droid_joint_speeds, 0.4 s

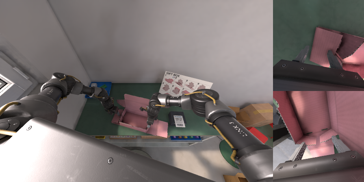R joints 69 -4 -117 77 -60 -14 81, 427 -3 874, 0 1 -100, 100 1 0, 88. L joints 62 43 -117 88 -37 -13 132, 417 320 822, 1 -14 -99, 2 -99 14, 62. Torso joints 935. Base. Camera 120 21 1625, 60 18 -78, 29 -96 0

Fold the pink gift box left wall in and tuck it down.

[0.00, 0.00, 0.00, 0.00, 0.00, 0.00, 0.00, 0.20, -0.10, -0.16, 0.00, -0.18, 0.00, -0.06, 0.00, 0.44, 0.000, 0.000, 0.000, 0.000]
